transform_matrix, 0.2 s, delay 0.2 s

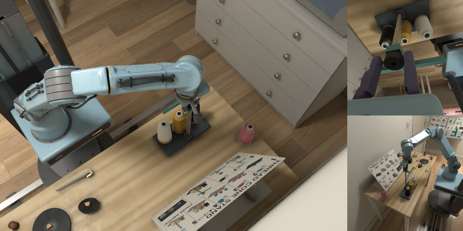R 449 388 283, 0 0 -100, -7 -100 0, 37. Base. Camera 846 40 1228, -37 28 -88, 61 79 -1
matrix: 0.998 -0.069 0.003 0.449 -0.069 -0.998 -0.002 0.388 0.003 0.002 -1.000 0.283; gripper: 0.037
base: 0.000 0.000 0.000

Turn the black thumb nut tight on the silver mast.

matrix: 0.998 0.066 -0.002 0.451 0.066 -0.998 -0.004 0.390 -0.002 0.004 -1.000 0.283; gripper: 0.000
